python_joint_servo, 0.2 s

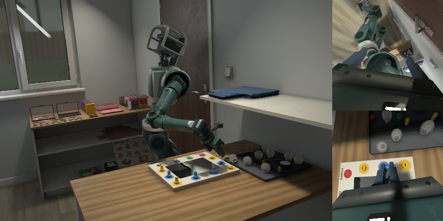R joints -50 41 68 82 -82 82 -78, 181 -640 88, 58 25 -77, 41 -91 1, 12. L joints 153 -6 76 126 20 104 126, 101 362 418, 14 -57 -81, 84 -37 40, 110. Torso joints 382. Base. Camera -273 -1961 618, 14 97 -21, 99 -15 -6
right.servo_j([-0.866, 0.718, 1.180, 1.431, -1.423, 1.431, -1.355])
right.gripper.move(0.012)
left.servo_j([2.668, -0.103, 1.328, 2.191, 0.345, 1.821, 2.191])
left.gripper.move(0.110)
torso.move(0.382)
base.move(0.000, 0.000, 0.000)

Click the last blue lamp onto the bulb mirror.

right.servo_j([-0.869, 0.720, 1.174, 1.382, -1.399, 1.508, -1.493])
right.gripper.move(0.000)
left.servo_j([2.667, -0.103, 1.329, 2.192, 0.346, 1.819, 2.191])
